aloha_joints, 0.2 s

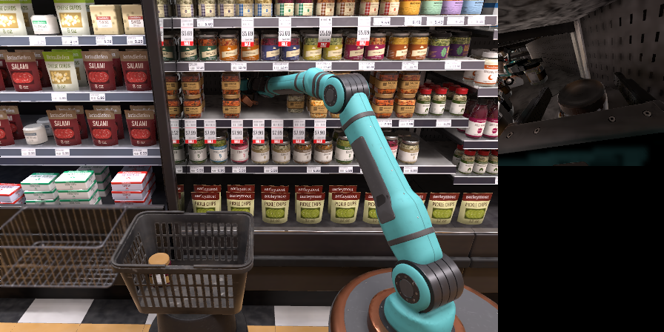R joints 65 40 64 -66 -30 -118, 650 -1007 977, 79 -61 -1, -61 -79 1, 108. Camera 523 729 1328, 2 -90 -43, -100 -2 -1
[1.128, 0.695, 1.108, -1.147, -0.520, -2.064, 0.98]

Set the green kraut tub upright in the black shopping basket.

[1.126, 0.702, 1.098, -1.176, -0.522, -2.030, 0.98]
